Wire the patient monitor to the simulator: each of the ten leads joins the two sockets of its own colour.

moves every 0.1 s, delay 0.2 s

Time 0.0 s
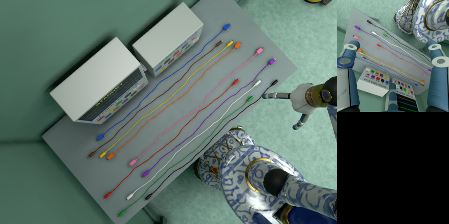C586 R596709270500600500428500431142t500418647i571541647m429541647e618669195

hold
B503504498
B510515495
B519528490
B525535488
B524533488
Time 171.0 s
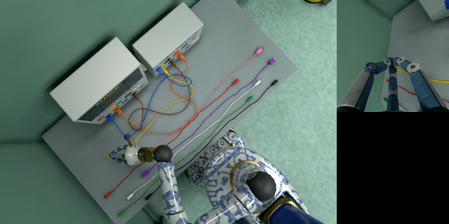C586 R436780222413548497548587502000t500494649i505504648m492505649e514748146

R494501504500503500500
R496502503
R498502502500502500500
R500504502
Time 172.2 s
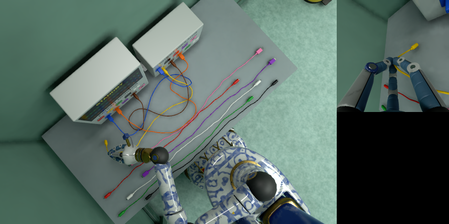C586 R434786224414550502550586499000t500494649i505504648m492505649e515753145

R513514498500500498500e504509495
R514514499500500498500e504510495
R514514499500501498500e504508496
R514514498500501498500e505508495
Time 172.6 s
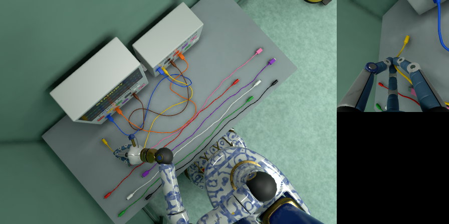C586 R439793224414552503552586498000t500494649i505504648m492505649e517756143

R513514498500501498500
R513514498499500498500
R514514498499500497500
R514514498500501497500
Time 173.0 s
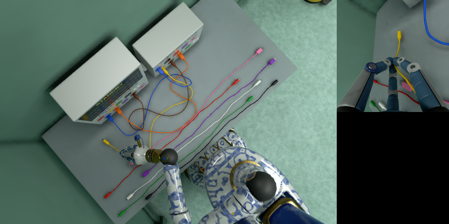C586 R445799223416554505554584497000t500494649i505504648m492505649e519760141

R514513498500501497500e505508496
R512511499
R509510499500500498500
R507508499
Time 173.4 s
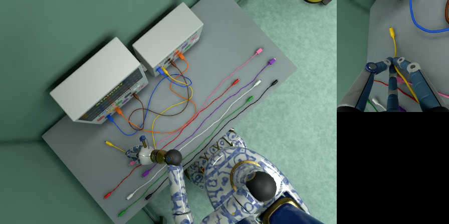C586 R451805222418557505557582497000t500494649i505504648m492505649e520762140

R505505499500500499500m514492491
R503502500t500505495i493495494m508495494
Rt500493498i505502497m497502497
Rt500485498i513507498m490506498
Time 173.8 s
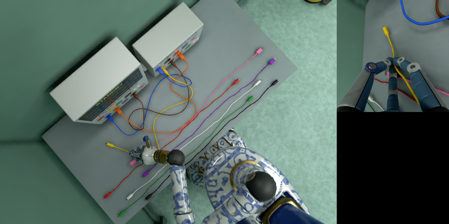C586 R454808222419558505558581496000t500494649i505504648m492505649e521763139

Rt500484499i515509499m488508499
hold
Rt500496500i506504500m495503500
Ri501501501
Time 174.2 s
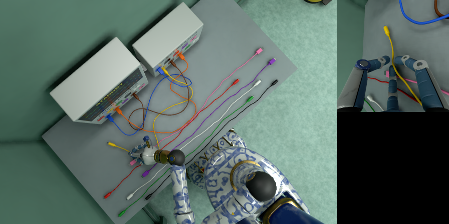C586 R454809222419559505559581496019t500481646i515508646m485509646e521763139

hold
hold
R495497501500503500500i499499500
R488494501500506500500t500504499i495497498m505497499
R482491502500509500500t500502500i498499499m501499500e504490493
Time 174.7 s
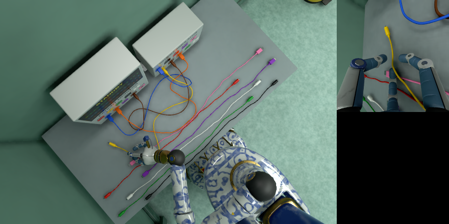C586 R454809222419559505559581496030t500477646i520512647m480512646e521763139

R478490503500512500500t500501500i497499499m501499500e505488492
R474492503500514500500t500504499i494497498m505497498e504487494
R472495503500514500500t500501500i500500501m501500500e503488495
R475498503501513500500t500503499i497498499m504498499
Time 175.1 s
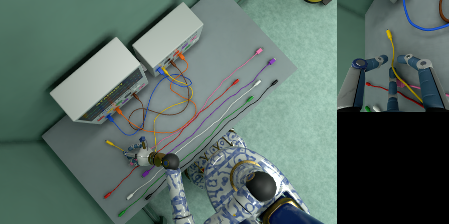C586 R447806223420559515558581489025t500479646i517510646m482510646e523759137

R480501503501511500500t500498501i504502502m498501502
R485502502500508500500
R490502501500506500500
R495501500
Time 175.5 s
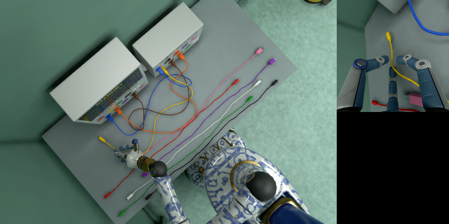C586 R437805225424559529555581479020t500482646i515509645m484509645e523754136

hold
hold
hold
hold
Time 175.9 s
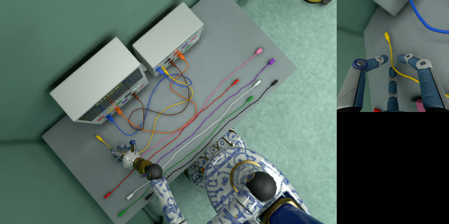C586 R434805225426559533554581476025t500480646i518510647m483510647e523753136

R496498503500503500500
R491495506500506500500
R485493508500509500500
R481493510500511500500
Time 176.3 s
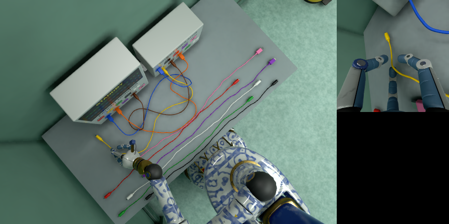C586 R434805225427559534554581476025t500480646i518510647m482510647e522752136

R479496512500513500500e488478516
R478499512500514500500e486475521
R480502511500513500500
R484503510500510500500
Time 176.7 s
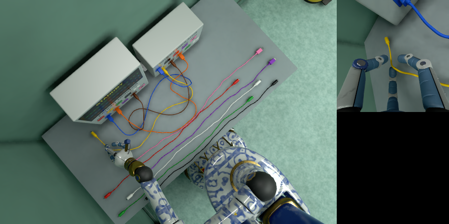C586 R427803230433559544549581467025t500480646i518510647m482510647e519744141

R489503507500507500500e489478524
R492501504501505500500e493484518
R495500502e496491511
Re499496504
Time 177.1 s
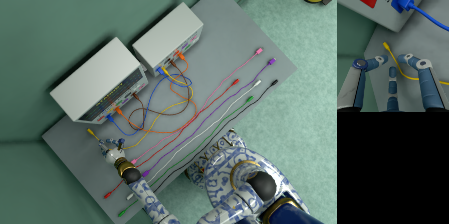C586 R420805234440559554544581460025t500480646i518510647m482510647e513733151

hold
hold
hold
hold
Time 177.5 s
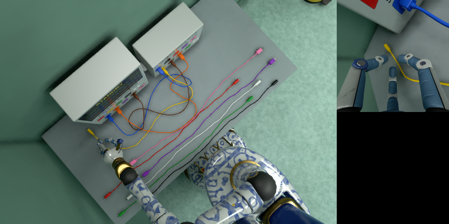C586 R418805234441559556543581460025t500480646i518510647m482510647e512731154

R501501500
hold
hold
hold
R496500503500499500500t500499500m499501500
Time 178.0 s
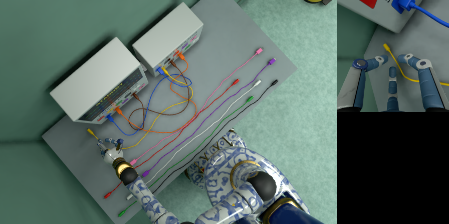C586 R419805234441559556543581460025t500480646i518510647m482510647e512731154

R492500507500497500500
R487500511499495500500
R483500513499494501500
R482500513500494501500
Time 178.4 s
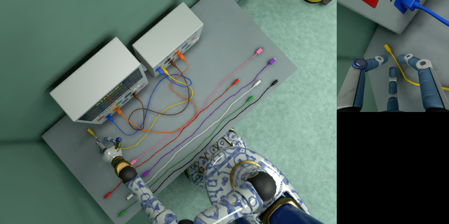C586 R417805236440559554544581461026t500479646i518510647m482511647e511730156

R484500511500495500500e493516510
R489500509500496500500e495512508
R492500505
R496500503
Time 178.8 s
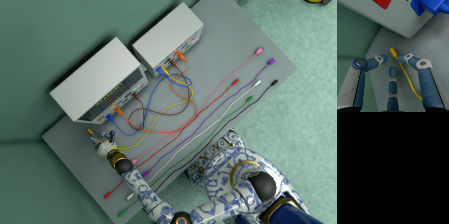C586 R410805241436559549547581464026t500479646i518510647m482511647e507736161

R499499501500499500500
hold
hold
R500500500
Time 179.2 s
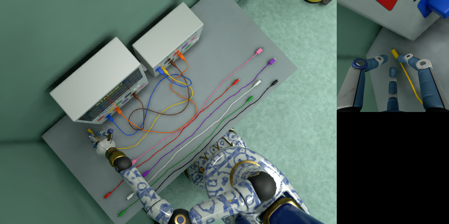C586 R408805242435559548547581465026t500479646i518510647m482511647e506737163

hold
hold
R499499500
hold
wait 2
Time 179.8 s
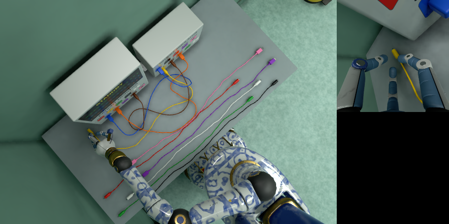C586 R408805242435559548548581465026t500479646i518510647m482511647e506737163

R497502503
R493505506
R490508509
R488509510
R490511508
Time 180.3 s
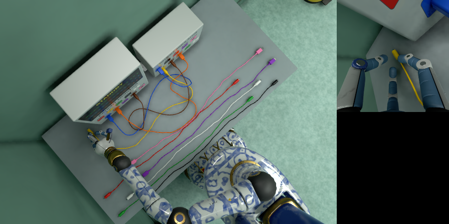C586 R406806243435559548548581465026t500479646i518510647m482511647e505738166

R493511505
R496508502
R498507501t500503500i497498500m503498500
R499507501t500508500i495497500m505497500
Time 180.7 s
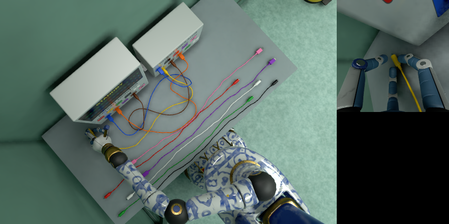C586 R402811246435559548548581465026t500479646i518510647m481511647e503741171

R500507500
R500506500i495498500m505498500
R500505500t500504500i495500500m505499500
R500504500t500502499i496501499m504501499
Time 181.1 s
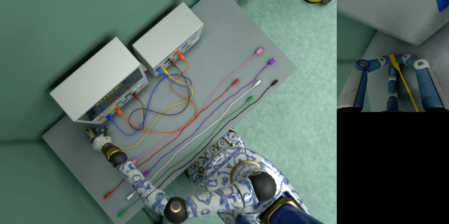C586 R402813247435559548547581465015t500485647i514506647m485506647e503743173

R500504500t500504497i492500496m508500496
R500505500t500506496i489498494m511498494
R500504500i489499495m511499495
R500500500500500500500i490500496m510500496
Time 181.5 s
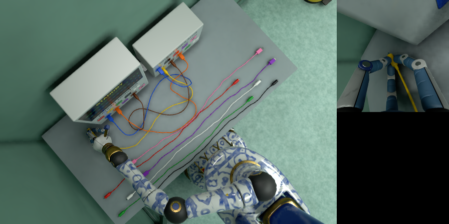C586 R402814247435559548547581465009t500488646i513502646m487502646e503744173

R500496500
R500492500
R500488500
R501487500t500502499i489498494m510497495
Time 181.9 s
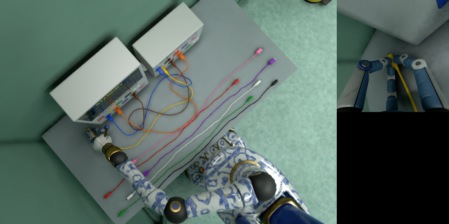C586 R402814247435559548547581465008t500490644i512503645m488503645e503744173

R501488500
R500492500
hold
hold
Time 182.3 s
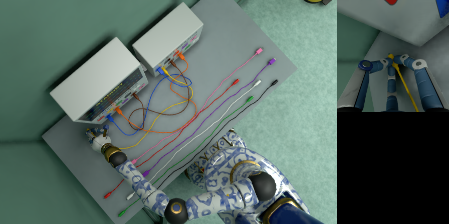C586 R402809247435559548547581465007t500491644i512503645m488503645e503740172

hold
R503497497m511498495e502500493
R506493494t500501500
R510489489
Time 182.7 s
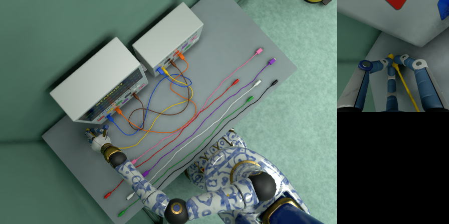C586 R402808247435559548547581465007t500491644i512503645m488503645e503739172

R514484484i488498495
R519478479
R524475476e518478468
R528474478500501500500e521478467
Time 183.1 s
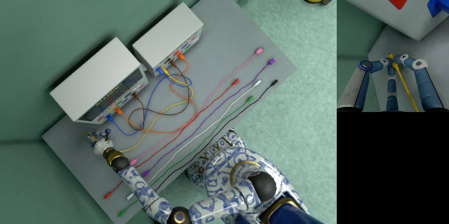C586 R407803241434559548547581465007t500491644i512503645m488504645e506735166

R530473484e522478470
R533472497e519480477
R534474508500502500500i488498494e516483484
R535477516e513487488
